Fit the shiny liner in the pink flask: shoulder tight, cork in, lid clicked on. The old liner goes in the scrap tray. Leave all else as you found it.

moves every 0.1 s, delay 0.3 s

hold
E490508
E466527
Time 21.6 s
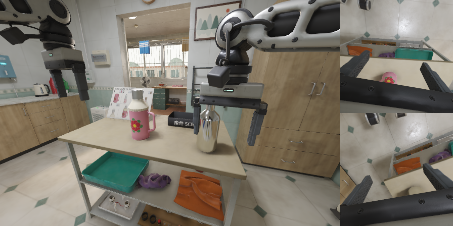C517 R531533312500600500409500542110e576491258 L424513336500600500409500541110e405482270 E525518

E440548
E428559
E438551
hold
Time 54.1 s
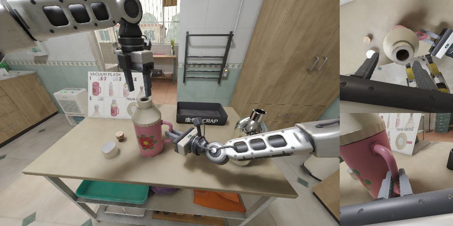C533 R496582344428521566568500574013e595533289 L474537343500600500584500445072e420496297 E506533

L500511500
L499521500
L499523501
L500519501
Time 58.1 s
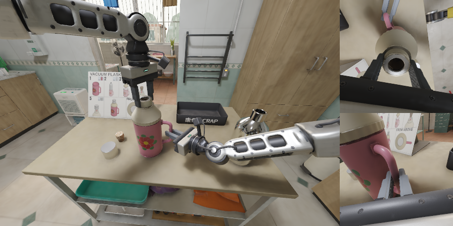C533 R496582344428521567568500573013e595533289 L476547342501600499443500418052e424488292 E506533

L500500500500469500500
hold
L500500501
hold
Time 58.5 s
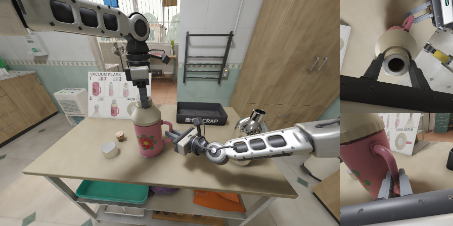C533 R496582344428521567568500573013e595533289 L476547342500600500525500403052e425487292 E506533

L500500501500500500515
hold
hold
hold
L500500499500503500500
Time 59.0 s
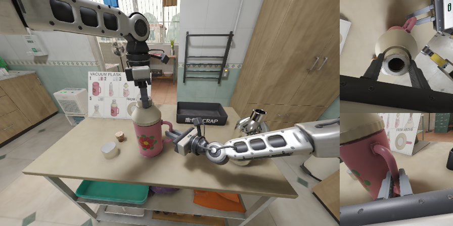C533 R496582344428521566568500573013e595533289 L476546343500600500528500404052e425486291 E506533

L500500499500522500500
L500500500500543500500
L500500500500552500500e495509505
R500500500 L500500500500553500500
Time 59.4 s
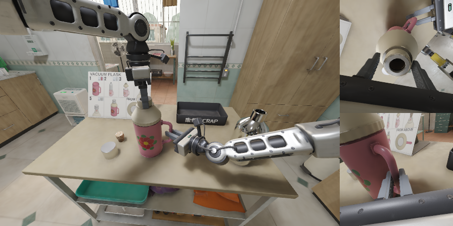C533 R496582344428520566568500573013e595534289 L476547343500600500526500404067e425486291 E506533

L500500500500554500500
L500500500500554500500e497509505
L500500500500553500500
L500500500500553501500
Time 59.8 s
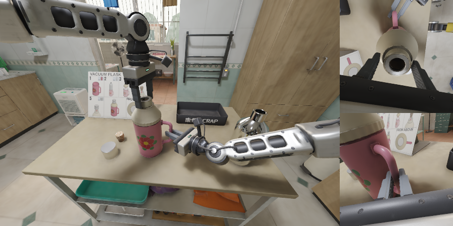C533 R496582344428520566568500573013e595534289 L476546343500600500456500410067e423491294 E506533

L499500500500553500500e498507504
L500500500500553500500
L500500500500554500500
L500501500500554500500e499507504
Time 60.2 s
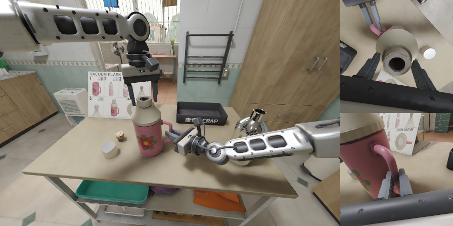C533 R496582344428520566568500574013e595534289 L476546343500600500404500471067e421495296 E506533

L500500500500553500500
L500500500500553500500
L500500500500553500500e499507503
L500500500500553500500
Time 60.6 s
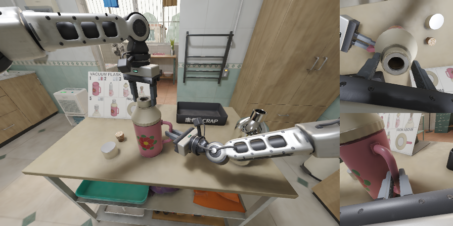C533 R496582344428520566568500574013e595534289 L476547343500600500414500550067e420498298 E506533

L500500499500554501500
L500500500500554501500e499505502
L500500500500553500500
L500500500500553500500
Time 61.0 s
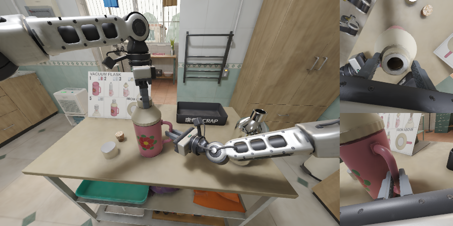C533 R496582344428520566568500574013e595534289 L476546343500600500467500595067e419502299 E506533

L500501500500553500500e499506502
L500500500500553500500
L500500500500554500500
L500500500500554500500e500504501
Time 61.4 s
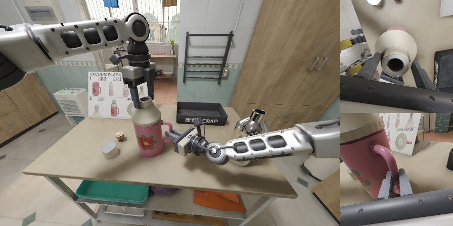C533 R496583344428520566568500574013e595534289 L476547343500600500556500583067e419505300 E506533

L500500500500553500500
L500499500500551500500
L500500500500540500500
L500500500500527500500e499501500
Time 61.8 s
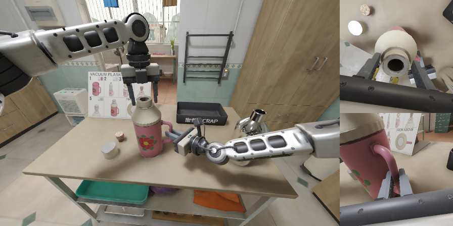C533 R496583344428520566568500574013e595534289 L476547343500600500597500526067e419508301 E506533

L500500500500514500500
hold
hold
L500500500500499500473
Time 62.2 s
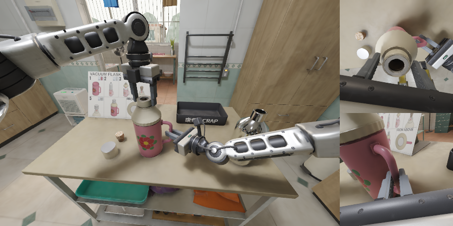C533 R496582344428520566568500574013e595533289 L476546343500600500592500460067e419509302 E506533

hold
hold
hold
L500500500500498500500
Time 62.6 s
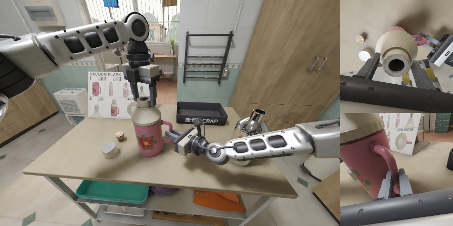C533 R496583344428520566568500574013e595534289 L476547343500600500588500453067e419509302 E506533

L500500500500486500500
L500500500500472500500
L500500500500459500500e499494497
L500500500500451500500
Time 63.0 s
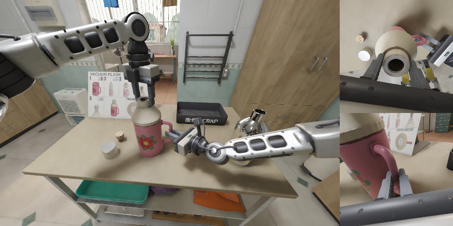C533 R496582344428520566568500574013e595534289 L476547343500600500589500454053e419509302 E506533

L500500500500447500500
L500500500500446500500e499494497
L500500500501446500500
L501500500501446500500
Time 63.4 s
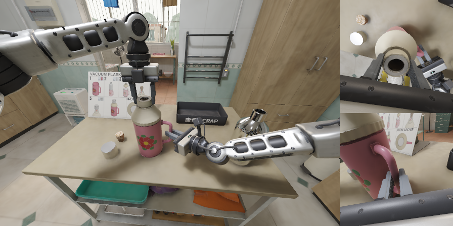C533 R496582344428520566568500574013e595534289 L476546343500600500599500510053e419507301 E506533

L501500501500446500500e501493497
L501500501501447500500
L501500500501447500500
L501500501501446500500e501492497
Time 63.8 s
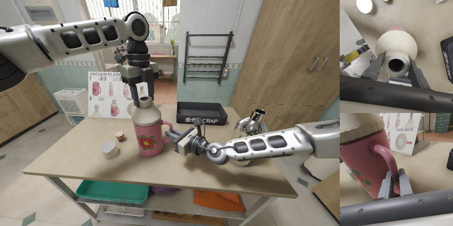C533 R497582344428520566568500574013e595534289 L476546343500600500568500573053e419505300 E506533

L501500501501446500500
L501500501501446500500e502491496
L501500501501446500500
L501500501501446500500
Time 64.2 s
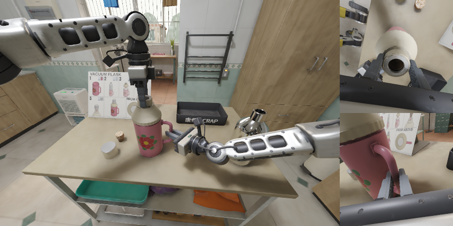C533 R497582344428520566568501573013e595534289 L476546342500600499483501598053e419502299 E506533

L501500502501446500500e502491496
L500500502501446500500
L500500502501446500500
L500500501501446501500e503490495
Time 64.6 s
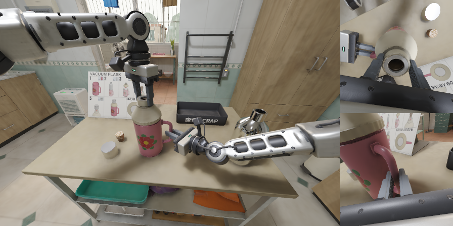C533 R497582344428521567568501573013e595533289 L476546342500600499416500554053e420499298 E506533

L500500501501446501500
L500500501501446501500e504490495
L499500502501446501500
L499500501501446501500e505489494
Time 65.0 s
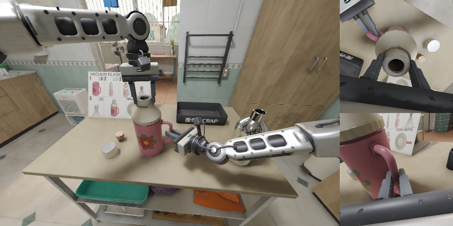C533 R496582344428521566568501573013e595533289 L476546342500600499403500475053e421495296 E506533

L499500501500446501500
L499500501500446501500e506489494
L499500501500446500500
L499500500500450501500
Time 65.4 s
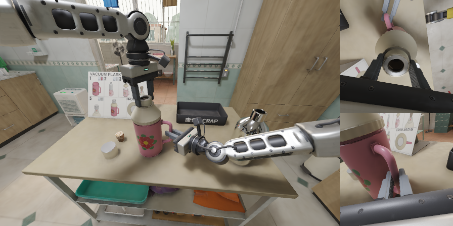C533 R496582344428521566568500573013e595533289 L476546342501600499453500412053e423491294 E506533

L499500500500469501500
hold
hold
L499500500500500500500
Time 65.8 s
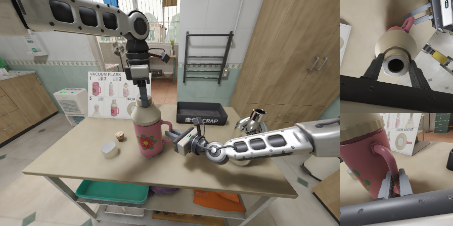C533 R496582344428521566568500574013e595533289 L476546343501600500530500405053e425487292 E506533

hold
L499500500500500500515
Le502497499
hold
hold
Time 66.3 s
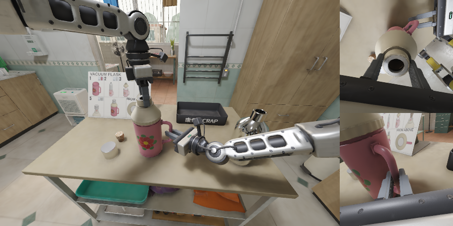C533 R496582344428520566568500574013e595533289 L476546343501600500539500408053e425486291 E506533

L500500500500504500500
L500500500500523500500
L500500500500543500500
L500500500500552500500e496509506
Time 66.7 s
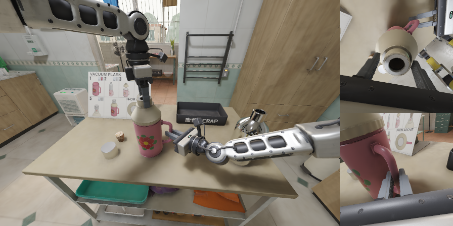C533 R496583344428520566568500574013e595534289 L476546343501600500539500408068e425486291 E506533

L500501500500554500500
L500500500500554500500
L500500500500554500500e497509505
L500500500500554500500
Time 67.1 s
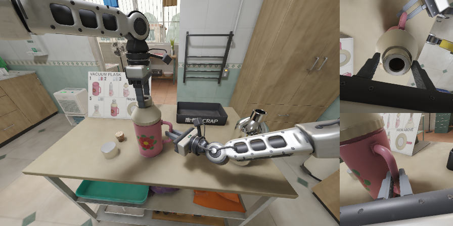C533 R496583344428520566568500574013e595534289 L476546343500600500485500401068e423489293 E506533

L500500500500554500500
L500501500500553500500e498508504
L500500500500553501500
L500499500500554500500
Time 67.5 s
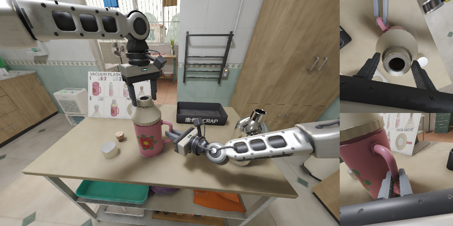C533 R496582344428520566568500574013e595534289 L476546343500600500417500444068e421493295 E506533

L500500500500554500500e498507503
L500501500500554500500
L500500500500554500500
L499500500500554500500e498506503
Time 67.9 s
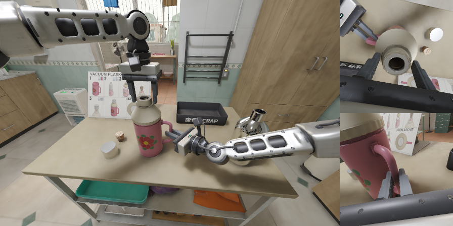C533 R496582344428520566568500574013e595534289 L476546343500600500401500512068e420498297 E506533

L500500500500554500500
L501500500500553500500
L500500500500553500500e499506502
L500500500501554500500
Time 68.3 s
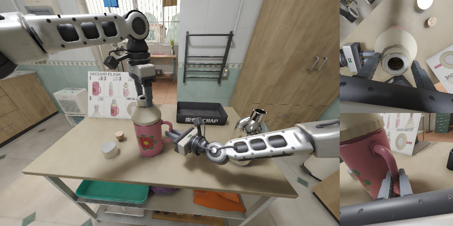C533 R496582344428520566568500574013e595534289 L476546343500600500450500587068e419501298 E506533

L500500500501554500500
L500501500500554501500e500505502
L500500500500554501500
L500499500500554500500
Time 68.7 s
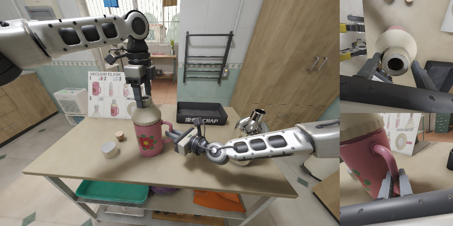C533 R496582344428520566568500574013e595534289 L476546343500600500530500595068e419504300 E506533

L500500500500551500500e499505502
L500500500500540500500
L500500500500527500500
L500500500500514500500
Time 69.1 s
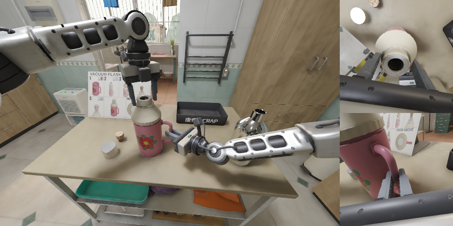C533 R496582344428520566568500574013e595534289 L476546343500600500590500543068e419507301 E506533

hold
hold
L500500500500499500472
hold
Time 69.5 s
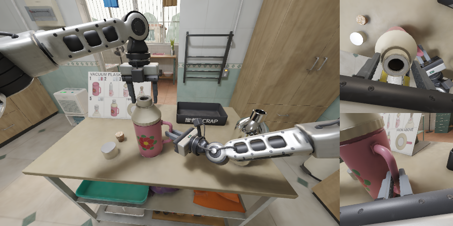C533 R496583344428520566568500574013e595534289 L476546343500600500600500500068e419508302 E506533

L500500500500500500500
hold
L500500500500498500500
L500500500500486500500
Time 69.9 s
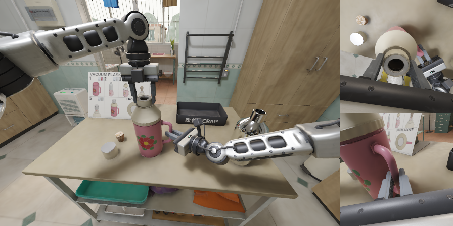C533 R496583344428520566568500574013e595534289 L476546343500600500600500500053e419508302 E506533

L500500500500472500500e500495498
L500500500500460500500
L500500500500451500500
L500500500500448500500e500493497
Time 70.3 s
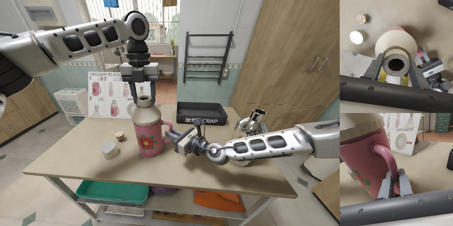C533 R496583344428520566568500574013e595534289 L476546343500600500600500504052e419508302 E506533

L501500500500447500500
L501500500500447500500
L501500500500447500500e501493497
L501500500501447500500
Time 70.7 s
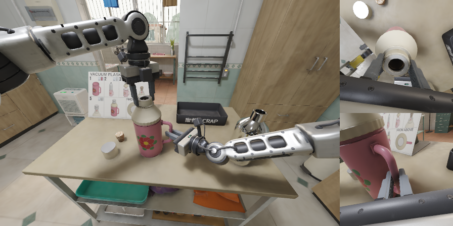C533 R497583344428520566568500574013e595534289 L476546343500600500578500563052e419505301 E506533

L501500501501447500500e502492497
L501500501501447500500
L501500501501447500500
L501500501501447500500e501491496
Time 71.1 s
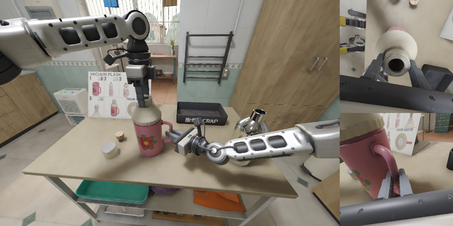C533 R497583344428520566568500574013e595534289 L476546342499600500498500600052e419503300 E506533

L501500501501447500500
L500500501501447500500
L500500501501447500500e502491495
L500500501501447500500
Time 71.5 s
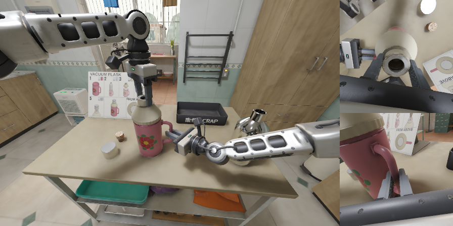C533 R497583344428520566568501573013e595534289 L476546342499600499426500567052e420499298 E506533

L500500501501447500500
L500500502501447501500e503490495
L500500502501447501500
L500500501501447501500
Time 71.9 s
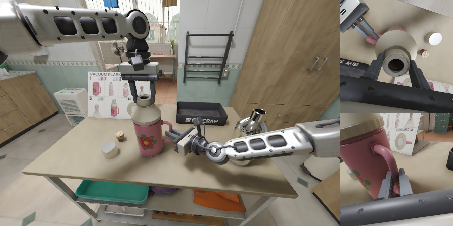C533 R496582344428521566568500573013e595533289 L476545342500600499400500493052e421496297 E506533

L499500501501447500500e504490494
L499500501500447500500
L499500501500446501500e506489494
L499500501500447501500
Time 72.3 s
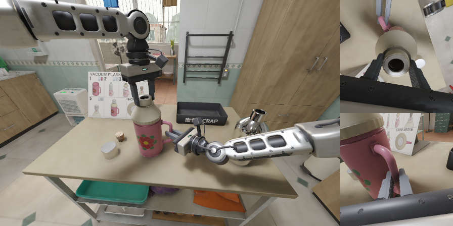C533 R496582344428521566568500573013e595533289 L476545342500600499436500423052e422492295 E506533

L499500500500451500500
L499498500501469500500
L500496500e504494497
L500496500500499501500
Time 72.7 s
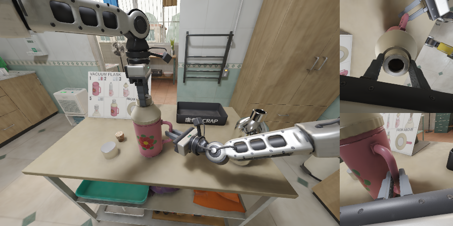C533 R496582344428521566568500573013e595533289 L476545343501600499502499400052e424488292 E506533

hold
hold
R500500500500500499527 L500484500
L500467500
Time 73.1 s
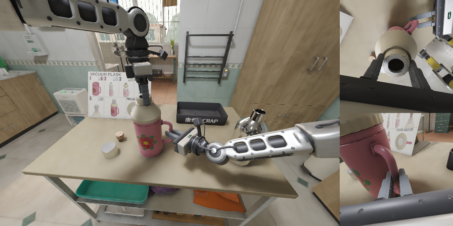C533 R496582344428520566568500573013e595534289 L476544343501600500539500408052e425486291 E506533

L500456500
L497454500e511488492
L484462501
R502499498 L469474502
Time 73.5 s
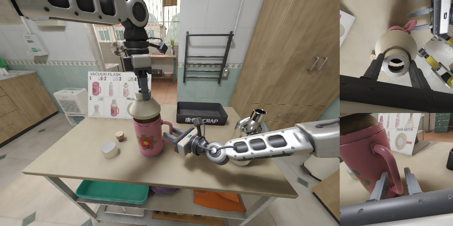C533 R496582344428521566568500573040e595533289 L476537343500600500539500408052e426484290 E506533

R509495491 L456489503
R517488483500500500535 L451499504
R515480479500503500500 L450503504e472505491
R507474480499506500500 L450503504e474505490
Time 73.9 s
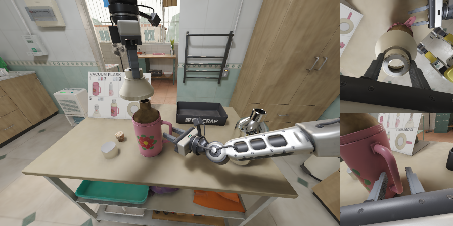C533 R497582343428521566568500574040e595533289 L469520343500600500538500408052e426481287 E506533

R491470487499510500500 L449503503e475507491
R477468494499514500500 L449504504
R471467497498515499500 L450504504
R471466497498515499500e449466516 L453503503
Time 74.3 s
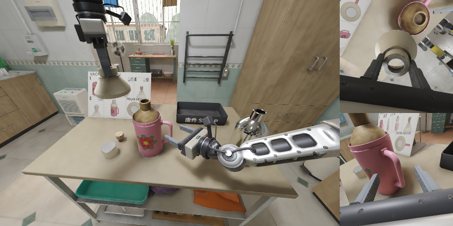C533 R502576336430521569570500571075e601525285 L450521344501600500538500408052e413483283 E506533

R471466496499515499500 L462502502
R471467496499515499500 L472501502
R473468501498515499500 L485501502
R476469506498515499500
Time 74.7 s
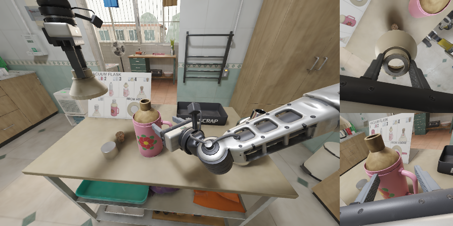C533 R493561333446523581583501556075e583511292 L427522345501600500538499408052e404488279 E506533

R484476512499514499500
R491485516499511500500
R496493512
R499498504500501500500
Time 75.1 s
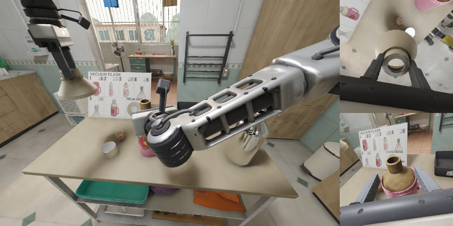C533 R480545333469526591595500533075e562501293 L417523346501600500538500408052e402489279 E506533

hold
hold
R498510512
R495520524
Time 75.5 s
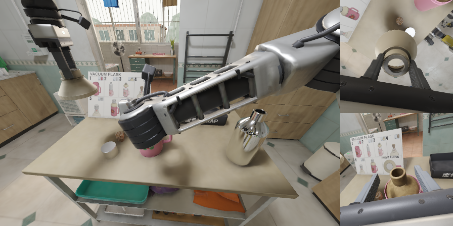C533 R477541338478527594597500523075e556500293 L417523346500600500538500408052e402489279 E506533

R494522527
R495519523
R498511513
hold
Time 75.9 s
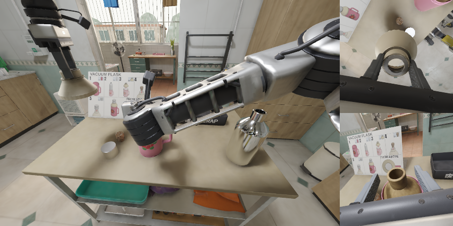C533 R476545343478527594597500523075e555503294 L417523346500600500538500408052e402489279 E506533

hold
R500500500500500500460
R500500500500500500460
R500500500500500500460
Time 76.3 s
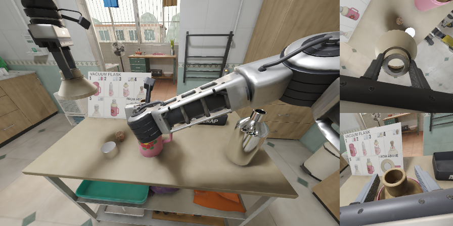C533 R475550349478527594597500523075e553507296 L417523346500600500538500408052e402489279 E506533

R500500500500500500483
hold
hold
R500497500
